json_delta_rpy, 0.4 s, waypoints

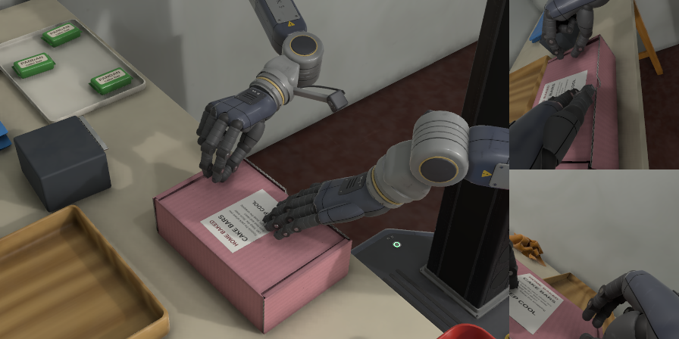R 515 -79 95, 65 17 -74, 72 17 67, 13, tips 15 33 124, 23 61 126, 6 61 125, -10 40 66, -22 39 60. L 440 115 65, -2 4 -100, -50 87 4, 29, tips 55 -104 74, 27 -144 97, -3 -153 101, -18 -145 97, -40 -123 85. Base. Camera 979 612 846, -45 -59 -67, -79 61 0

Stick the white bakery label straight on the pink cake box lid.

{"right": {"position": {"x": -0.1, "y": 0.4, "z": -3.0}, "rotation": {"roll": -0.1, "pitch": 0.2, "yaw": 0.0}, "grip": 0.27, "thumb": {"thumb_x": 0.0, "thumb_y": -13.2, "thumb_z": 2.0}, "middle": {"middle_x": 0.0, "middle_y": -0.5, "middle_z": -1.0}, "ring": {"ring_x": -0.1, "ring_y": 0.2, "ring_z": -0.9}, "little": {"little_x": 0.2, "little_y": 0.0, "little_z": 0.0}}, "left": {"position": {"x": -15.8, "y": 0.4, "z": -2.5}, "rotation": {"roll": 0.9, "pitch": 1.0, "yaw": -0.2}, "grip": 0.28, "thumb": {"thumb_x": 0.7, "thumb_y": 0.5, "thumb_z": 0.8}, "index": {"index_x": -0.2, "index_y": -0.1, "index_z": 0.0}, "middle": {"middle_x": 7.5, "middle_y": 4.6, "middle_z": 5.8}, "ring": {"ring_x": 0.1, "ring_y": 0.4, "ring_z": 0.4}, "little": {"little_x": -0.1, "little_y": -1.0, "little_z": -0.8}}, "base": {"forward": 0.3, "left": -0.1, "turn_left": 0.0}}
